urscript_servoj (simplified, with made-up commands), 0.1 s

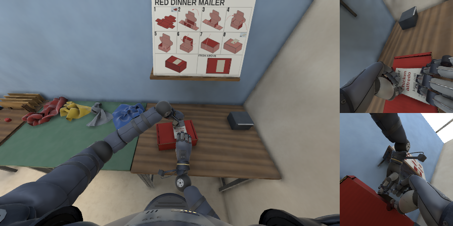R joints -19 3 -35 101 54 42 -69, 448 -53 981, 91 -8 -40, 40 4 91, 14, tips 15 32 124, 20 61 125, 5 60 125, -12 58 121, -27 61 109. L joints 43 12 -55 91 36 -74 11, 527 -37 970, -7 7 -100, -70 71 9, 14, tips 15 -32 125, 21 -60 124, 4 -61 125, -13 -62 122, -28 -65 109. Torso joints 836. Base. Head 1 49. Camera 127 1 1544, 66 1 -75, 1 -100 0
right: servoj([-0.3300, 0.0603, -0.6049, 1.7670, 0.9454, 0.7336, -1.1958])
right: rq_move(219)
right: set_thumb([0.015, 0.032, 0.124])
right: set_index([0.020, 0.061, 0.125])
right: set_middle([0.005, 0.060, 0.125])
right: set_ring([-0.012, 0.058, 0.121])
right: set_little([-0.027, 0.061, 0.109])
left: servoj([0.7532, 0.2167, -0.9680, 1.5809, 0.6356, -1.2998, 0.1992])
left: rq_move(217)
left: set_thumb([0.015, -0.032, 0.125])
left: set_index([0.021, -0.060, 0.124])
left: set_middle([0.004, -0.061, 0.125])
left: set_ring([-0.013, -0.062, 0.122])
left: set_little([-0.028, -0.065, 0.109])
set_torso([0.836])
set_base([0.000, 0.000, 0.0000])
set_head([0.0120, 0.8497])

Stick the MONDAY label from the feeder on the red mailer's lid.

right: servoj([-0.3291, 0.0594, -0.6036, 1.7670, 0.9471, 0.7311, -1.1967])
right: rq_move(213)
right: set_thumb([0.015, 0.030, 0.124])
right: set_index([0.020, 0.062, 0.125])
right: set_middle([0.004, 0.060, 0.125])
right: set_ring([-0.012, 0.061, 0.122])
right: set_little([-0.027, 0.063, 0.109])
left: servoj([0.7510, 0.2154, -0.9717, 1.5699, 0.6362, -1.2985, 0.1960])
left: rq_move(207)
left: set_thumb([0.015, -0.032, 0.124])
left: set_index([0.022, -0.068, 0.127])
left: set_middle([0.004, -0.062, 0.126])
set_base([0.000, 0.000, 0.0004])
set_head([0.0093, 0.8497])
